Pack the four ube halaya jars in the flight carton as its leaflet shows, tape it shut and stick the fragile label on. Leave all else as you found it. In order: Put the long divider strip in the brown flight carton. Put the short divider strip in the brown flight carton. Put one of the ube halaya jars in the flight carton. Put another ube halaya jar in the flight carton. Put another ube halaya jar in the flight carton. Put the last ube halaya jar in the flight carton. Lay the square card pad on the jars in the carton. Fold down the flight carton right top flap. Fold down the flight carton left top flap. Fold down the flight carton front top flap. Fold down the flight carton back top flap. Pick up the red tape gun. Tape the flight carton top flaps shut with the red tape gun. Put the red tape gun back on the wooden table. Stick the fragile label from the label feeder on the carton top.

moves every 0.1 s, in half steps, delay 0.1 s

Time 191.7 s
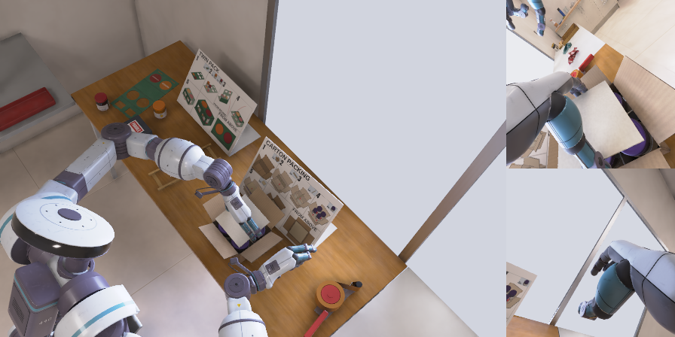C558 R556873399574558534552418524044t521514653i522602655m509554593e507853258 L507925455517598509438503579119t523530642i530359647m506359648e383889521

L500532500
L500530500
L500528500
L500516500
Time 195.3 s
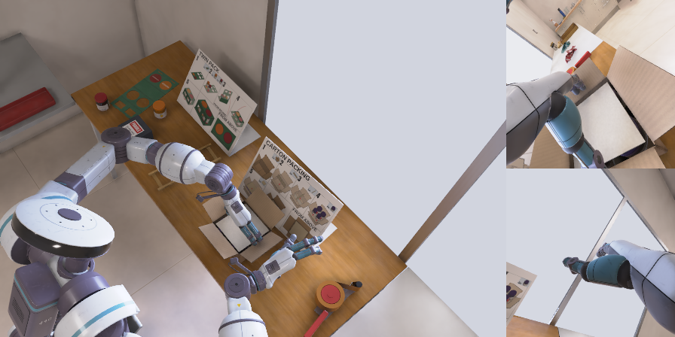C558 R556873399574558534552418524043t595600610i532666630m506661648e507853258 L506932455517598508438504578119t521537638i530351640m506351642e382893520

Rt489513490i502501500m500509492
Rt496494505i493474520m499476514
Rt493475515i488431534m499418519
Rt480458516i491401526m501381481
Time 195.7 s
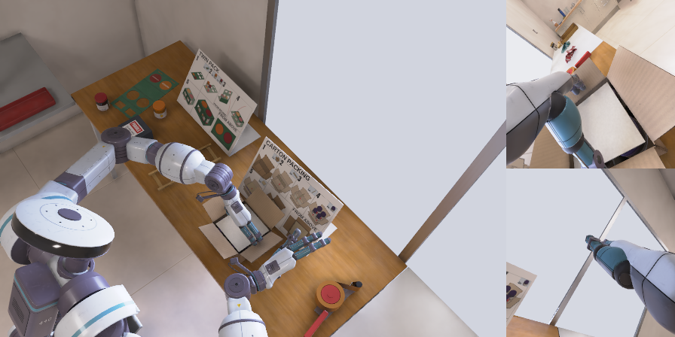C558 R556873399574558534552418524022t576622597i532658637m506669642e507853258 L506932455517598508438504578119t521537638i530351640m506351642e382893520

Rt465447505i497413508m503401450
Rt463455495i500453497m502451447
Rt475470492
Rt486484494i500498499m501497491
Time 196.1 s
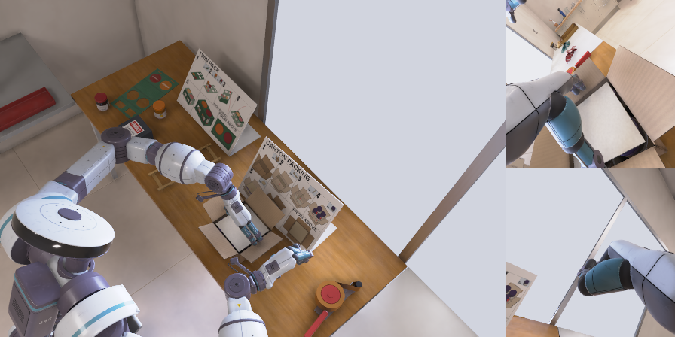C558 R556873399574558534552418524000t544565606i527555652m508555600e507853258 L506932455517598508438504578119t521537638i530351640m506351642e382893520

Rt489493496i499503501m501500493
Rt489491498i499505500 L500480500
Rt489493497i498507500m500501497 L500446500e508470510
Rt489491499i498508500 L503422501t500496503i500504503m500504503e512460511
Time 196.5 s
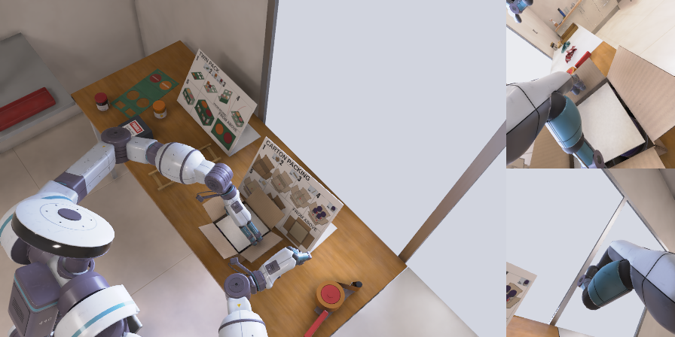C558 R556873399574558534552418524000t544564606i528546648m509555593e507853258 L506929455517598508438504578119t521537638i530351640m506351642e382891520

Rt487488498i496517505 L503420501498498501500t500492504i500507505m500507505e511462509
Rt492494499i497510502 L504436505490492501500t500489506i500510507m500510507e504476507
Rt496497497i498509503 L504458511480484504500t500490506i500511508m500511508
L507476516474478504500i500511507m500511507
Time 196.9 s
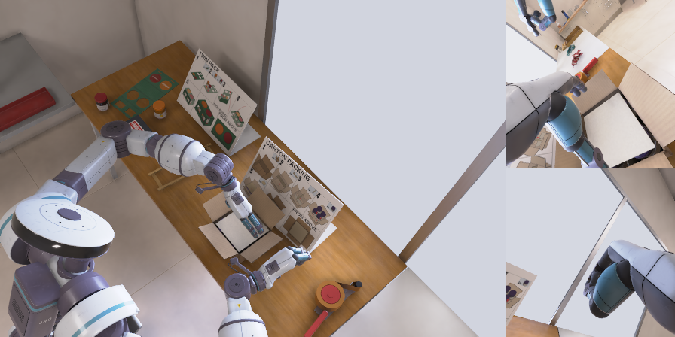C558 R556874399574558534552418524000t532554605i526561651m509555593e507853258 L507914455516599504435507576119t521528643i530358646m506359648e383886522

Rt498499497i499499501 L508482518472476505500i500511506m500512505
Rt499500498i500496500 L508486518470476506500t500497502i500511505m500512503
Ri500495500 L507486516470476504500t500495503i500511503m500512502
Rt500501499i500497500 L507488516472476503500t500492505i500510502m500509501
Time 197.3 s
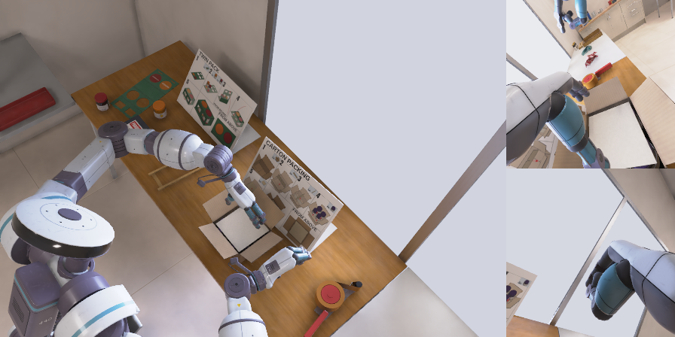C558 R556873399574558534552418524000t530553601i526562653m509555593e507853258 L508910458513598484421520559119t521521648i530373654m506375654e379889522

Rt500501499 L507486516472476503500t500490505i500509500m500509500
Ri500497499 L507488516472476505500t500489504i500508500m500510500
Rt500501499i500498500 L506488517472476505500t500488503i500509500m500511500
Ri500498500 L506488517472476503500t500489501i500510500m500511500
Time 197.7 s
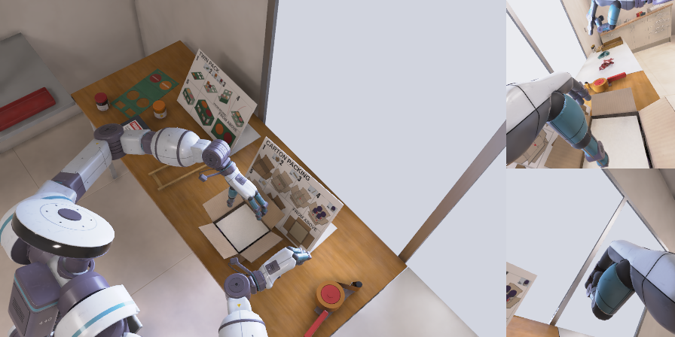C558 R556873399574558534552418524000t530554600i526559652m509555593e507853258 L510907461513594469413526542106t521511653i530384655m506385655e375892522

Ri500497500 L505488515472476503500t500489500i500510500m500511500
L507486515472476505500i500510500m500511500
Ri500500501 L507488515472476505500t500495499i500510500m500511500e477508501
Ri500502501 L506488517472476503500t500493500i500511500m500511500
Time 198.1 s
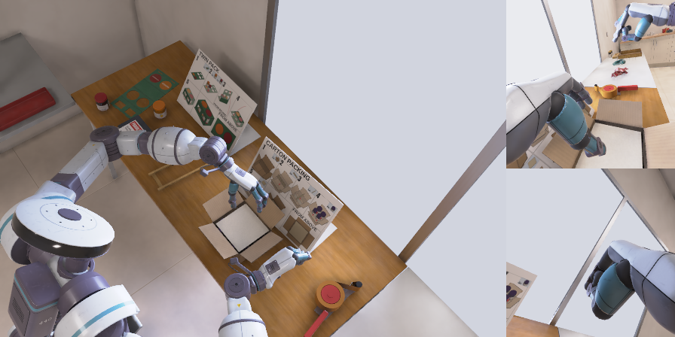C558 R556873399574558534552418524000t530554600i526559653m509555593e507853258 L512903464518585451406530517078t521498653i529398655m506401655e370895522

Ri500501500 L505490515472476503500t500491500i500511500m500511500
L504490513472476505500t500489500i500506500m500505500
Ri500499500 L506486513474474504500t500489500i500506500m500504500
L505488515472474503500t500489500i500504500
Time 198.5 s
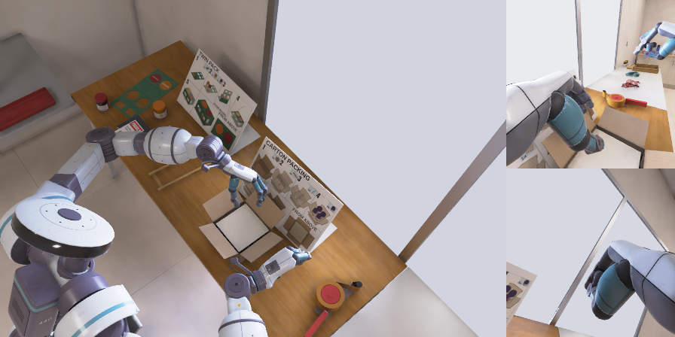C558 R556873399574558534552418524000t530555600i526560653m509555593e507853258 L513901466524576439404528498059t521488653i529408655m506410655e366897522

L505488515472476503500t500489500
Ri500499500 L505490515472476505500t500494500
L504490513472476505500i500503499m500502499
Ri499500500 L504490511472476503500i500501500m500501500
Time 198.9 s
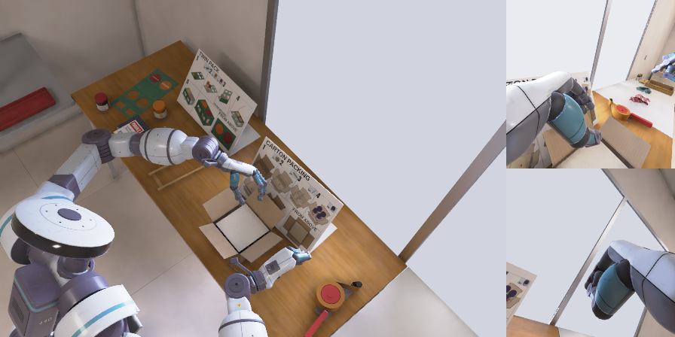C558 R556873399574558534552418524000t530555600i526560654m509555593e507853258 L514898469533563430406522475046t521477653i529411655m506411655e361900522

Ri500499500 L504488511472476503500t500496500
L504488513472476505500t500497500e483506499
L504488513472476505500t500493499i500503499m500501499
L504488511472476505500t500497500i501500500m500499500
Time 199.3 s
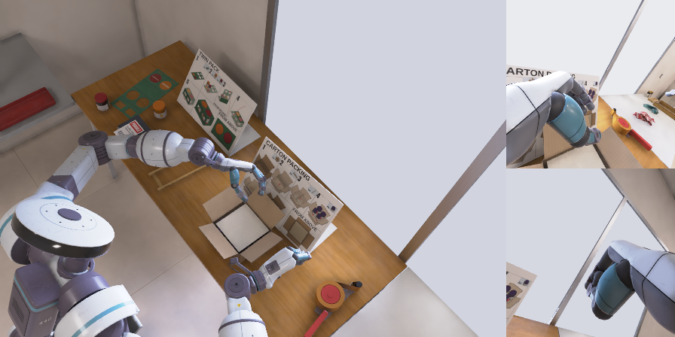C558 R556873399574558534552418524000t530555600i526559654m509555593e507853258 L516894471544549425411512456042t521475653i529412655m506412655e358902521

L506492511472474505500
L505490509478480503500i500498500
hold
hold
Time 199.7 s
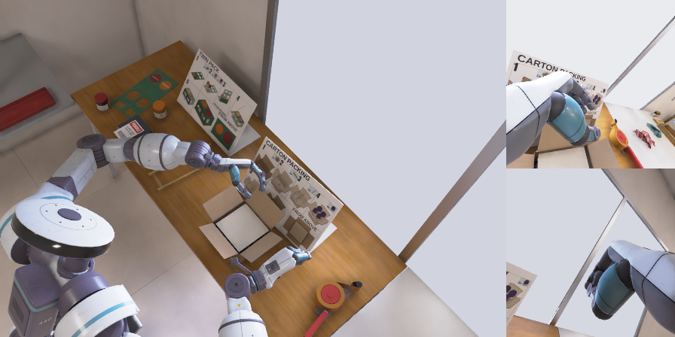C558 R556873399574558534552418524000t530555600i526559653m509555593e507853258 L517892473554537424418500442040t521472653i530412655m506412655e357906519

hold
B499500501
B491497510
B478492526
B463487544
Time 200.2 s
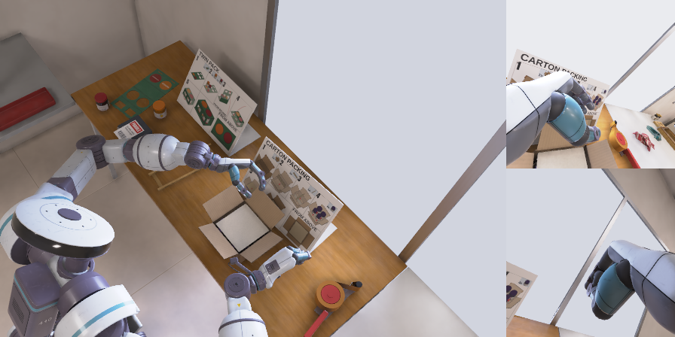C558 R555874401574558535552418525000t530555600i526559653m509555593e508853259 L514893475555537425419499441040t521472653i530412654m506411655e350906515

B452483556
B447481561
B449482559
L504502501500498500500 B458485549
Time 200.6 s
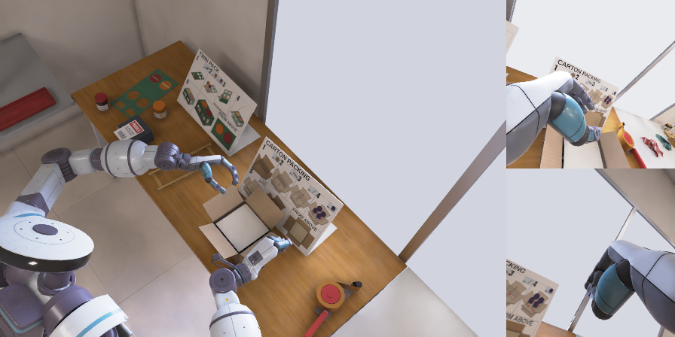C558 R534873412567557547547418533000t530555600i526559653m509555593e512853266 L482891478566537435430500429040t521472653i530412654m506411655e313906492

B472490533
B488496515
hold
hold
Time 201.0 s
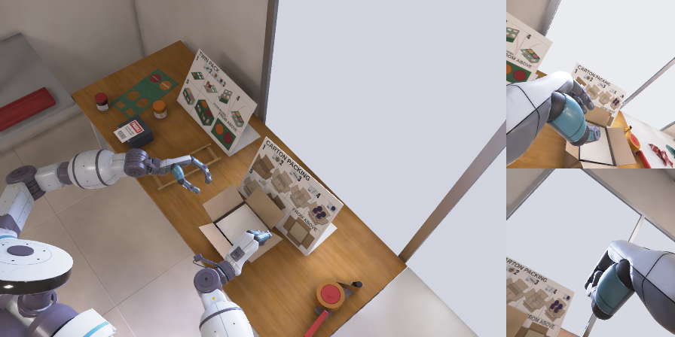C558 R524873416563557552544418536000t530555600i526559653m509555593e513853268 L467891478572537442437500422040t521472653i530412654m506411655e301906481

hold
hold
hold
hold
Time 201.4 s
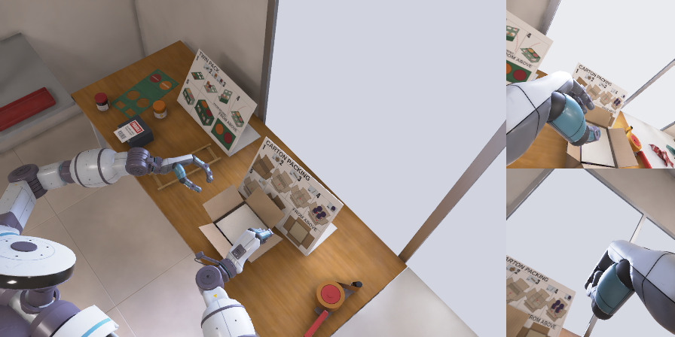C558 R525873417563558552544418537000t530555600i526559653m509555593e513853268 L468892479572537441437500423040t521472653i530412654m506411655e301906482

hold
hold
Lt500501500i500498501m500501499
Lt500510502i499490502m500512493
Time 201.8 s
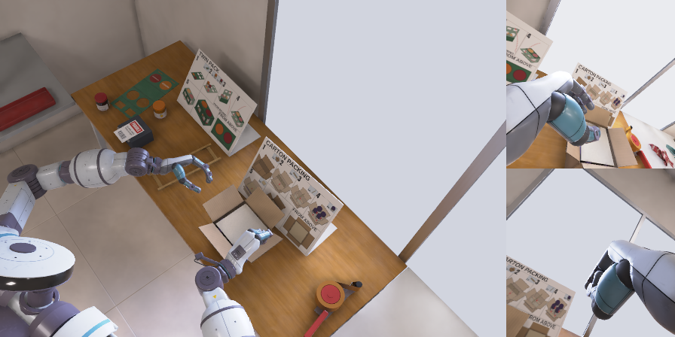C558 R525873417563558552544418537000t530555600i526559653m509555593e513853268 L468892479572537441437500423040t521472653i530412654m506411655e301906482

Lt500522502i496475502m501529472
Lt500535499i493464498m502530454
Lt501528498i494473497m501519454
Lt501518497i498486497m500507467
